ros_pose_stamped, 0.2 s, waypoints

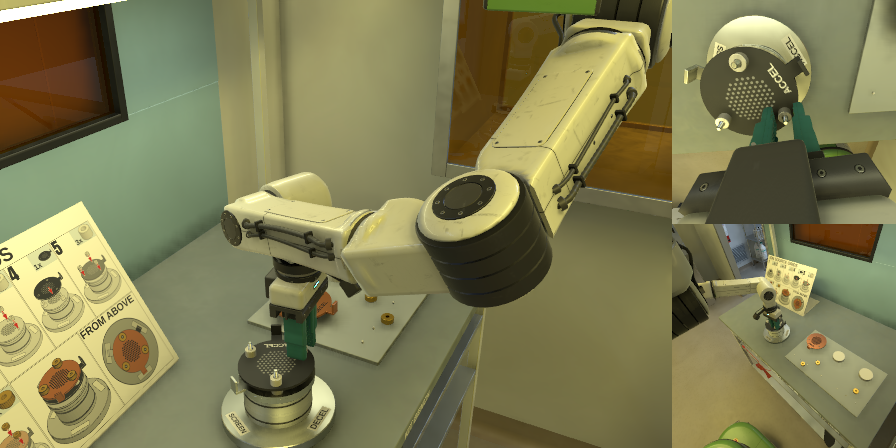R 686 135 111, 0 -1 -100, -4 -100 1, 24. Base. Camera 397 835 688, 28 -85 -45, -95 -32 0
pose: {position: {x: 0.6865, y: 0.1348, z: 0.1107}, orientation: {x: 1.000, y: -0.018, z: 0.000, w: 0.004}}
gripper: {position: 0.0242}
base: {forward: 0.0000, left: 0.0000, turn_left: 0.000}

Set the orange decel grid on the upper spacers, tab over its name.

pose: {position: {x: 0.6866, y: 0.1341, z: 0.1266}, orientation: {x: 1.000, y: -0.020, z: 0.001, w: 0.003}}
base: {forward: 0.0000, left: -0.0001, turn_left: 0.000}
